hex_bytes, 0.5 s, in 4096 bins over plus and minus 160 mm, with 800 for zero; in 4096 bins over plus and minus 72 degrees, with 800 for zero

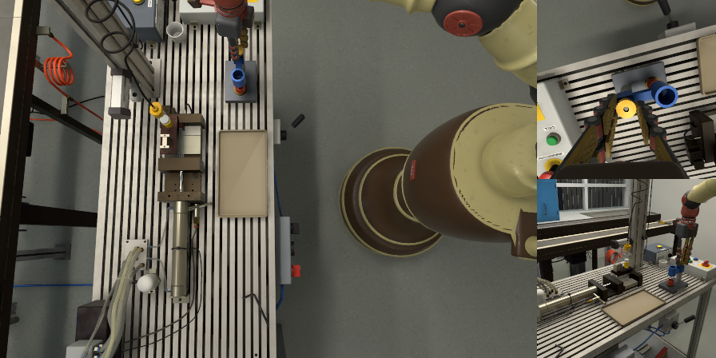R -80 848 476, -1 100 0, -20 0 -98, 30. Camera 985, 0 99 15, 100 0 0

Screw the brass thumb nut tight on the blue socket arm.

7FE7F68048007FF806B72
